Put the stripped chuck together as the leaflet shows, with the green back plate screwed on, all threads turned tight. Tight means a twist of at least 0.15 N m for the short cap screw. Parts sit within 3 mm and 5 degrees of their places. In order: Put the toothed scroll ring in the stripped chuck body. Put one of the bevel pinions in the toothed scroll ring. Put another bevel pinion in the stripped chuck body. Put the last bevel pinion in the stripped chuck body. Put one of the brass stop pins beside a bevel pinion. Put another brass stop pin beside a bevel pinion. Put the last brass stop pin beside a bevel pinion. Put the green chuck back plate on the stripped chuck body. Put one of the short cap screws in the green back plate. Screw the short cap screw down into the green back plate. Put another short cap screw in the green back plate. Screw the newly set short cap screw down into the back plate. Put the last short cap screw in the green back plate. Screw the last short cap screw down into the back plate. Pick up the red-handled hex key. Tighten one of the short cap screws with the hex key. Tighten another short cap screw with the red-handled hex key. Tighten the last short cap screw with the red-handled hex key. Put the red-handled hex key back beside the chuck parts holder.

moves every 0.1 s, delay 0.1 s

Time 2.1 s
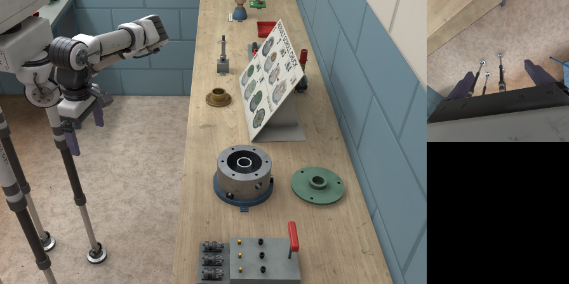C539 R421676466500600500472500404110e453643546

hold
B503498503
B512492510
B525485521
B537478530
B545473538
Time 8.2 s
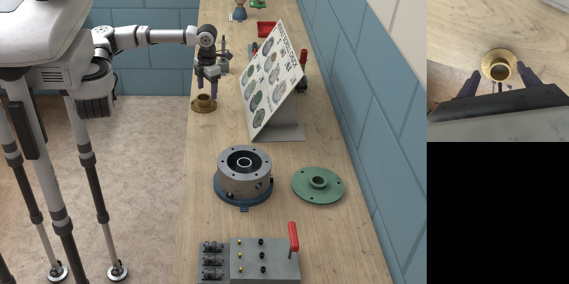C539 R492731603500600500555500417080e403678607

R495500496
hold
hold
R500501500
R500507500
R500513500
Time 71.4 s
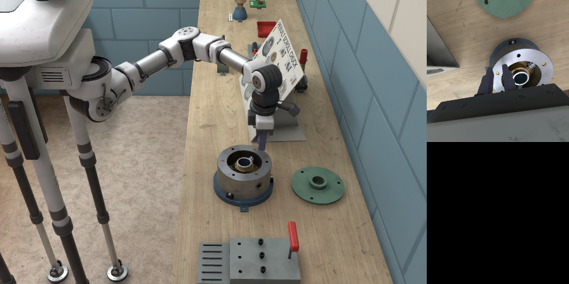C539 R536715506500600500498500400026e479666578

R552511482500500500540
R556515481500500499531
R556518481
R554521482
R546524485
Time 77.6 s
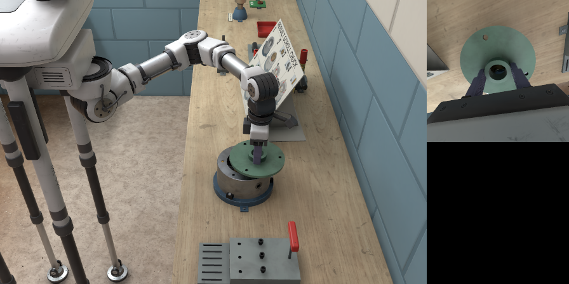C539 R528714494500600500488500401053e484665571

R476497503
R482499502
R491502501
R497504501
R499503501
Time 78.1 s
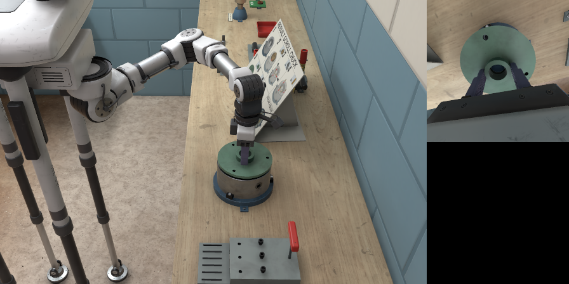C539 R521716495500600500488500401053e481666575

R499501500
R500501500
R500500500
hold
hold
R500500500501501500500
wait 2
R500500501501502500500
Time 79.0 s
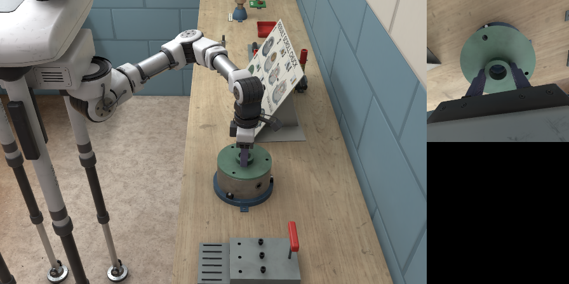C539 R521717495500600499488499401053e481667575

R500500501501503500500
hold
hold
R500496500500500500500
hold
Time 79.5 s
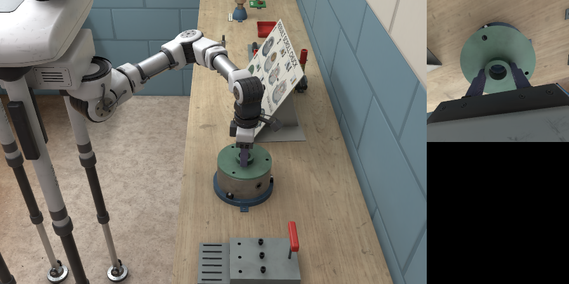C539 R521717495500600499486499401053e481667575

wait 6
R499496500500500500513
R499499500
hold
hold
hold
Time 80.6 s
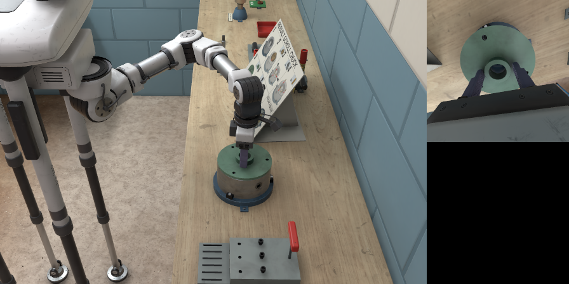C539 R521716495500600499486499401066e481667575

R500498500
R500492500501501500460
R500481496501490500460
R501469490500473500460
R503469478499459500500
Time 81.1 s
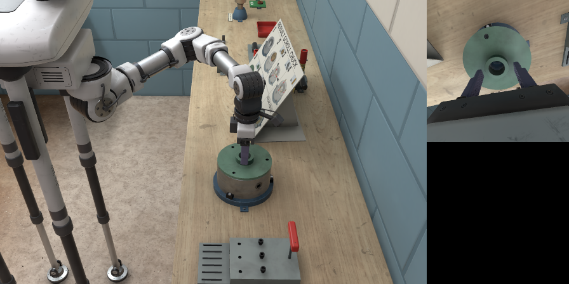C539 R521709493500600500504500400066e482662573

R504477465500450499500
R505488457500446499468
R506497454499444499500
R506504456499443500500
R506508457499443500500e515494463
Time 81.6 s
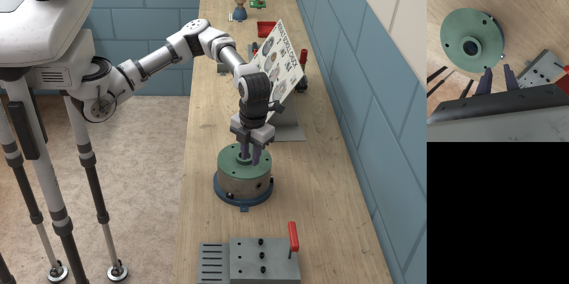C539 R524704472500600500585500448023e490650555

R506511458500443499500e516504464
R505513459500443499500e514504464
R505515460499443499500
R505517460499443499500
R505521461499444499500
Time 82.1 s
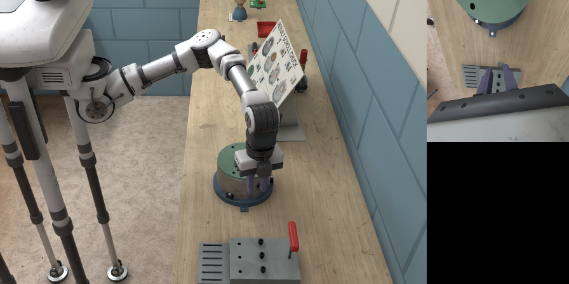C539 R526710452500600500592500539023e496650538

R506525462499444499500
R505529467499446499500
R504533473499449499500
R503530482499460499500
R502522491499474500500
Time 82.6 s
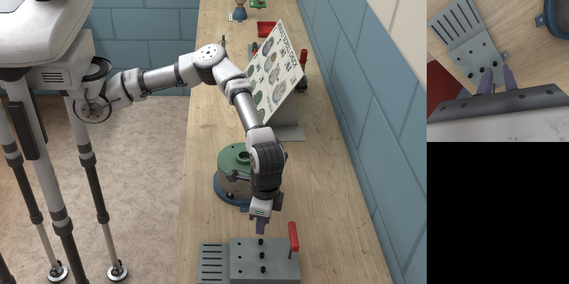C539 R528725434500600500519500598023e499653520

R501512498499486500500
R500505500
hold
hold
hold
hold
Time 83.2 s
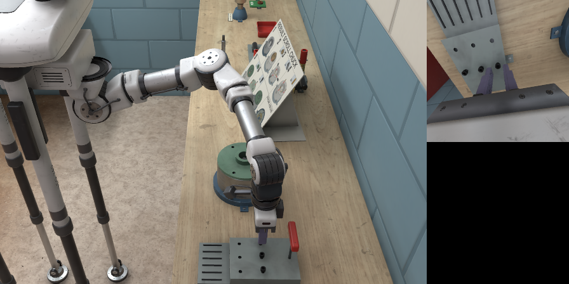C539 R529730433500600500502500600023e500655517

hold
hold
R501500500
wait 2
R499501500
R499505500
R500509500
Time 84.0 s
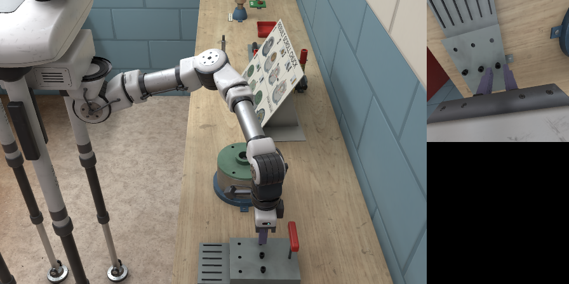C539 R529730433500600500502500600023e500655517

R500511500
R500510500
R500507501
hold
hold
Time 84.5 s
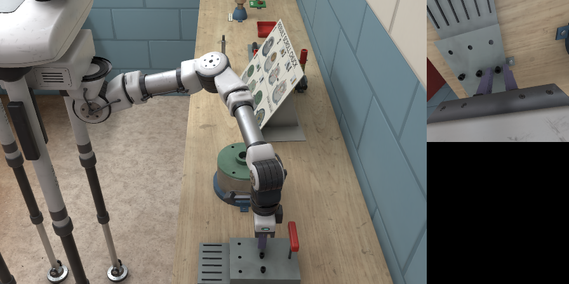C539 R529735433500600500502500600023e500657517

R500499500501500500477
hold
R500500500500500500500
hold
hold
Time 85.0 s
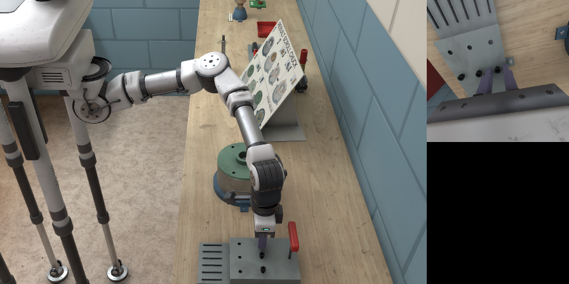C539 R529735433500600500502500600018e500657517

hold
hold
hold
R500494499
R500487500500498500500
R498478506500490500500
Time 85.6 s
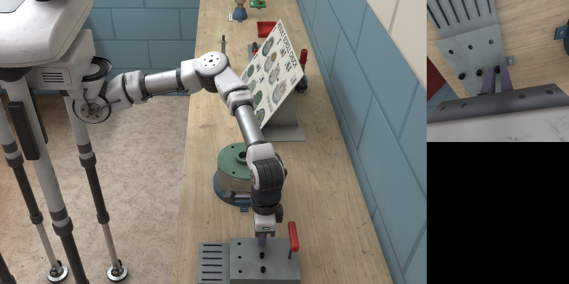C539 R529733433500600500502500600012e500657517

R495471514500481500500
R489470528500469500500e496492533
R484473542500459500500e495498548
R483478551500453501500e492502555
R482481553500451501500e487499555
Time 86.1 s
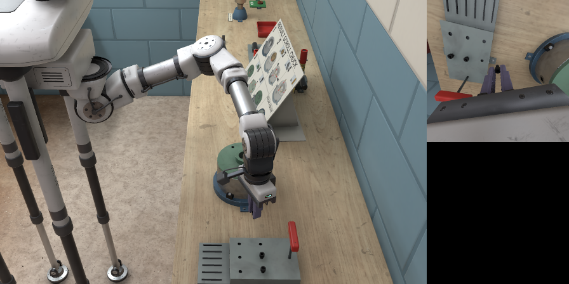C539 R524719447501600500451500587012e498651530

R481485554500451501500e484502555
R481488554500452500500e478494552
R483492549500459501500e475489545
R486495541500467501500e476489535
R490500528501478501500e482492524
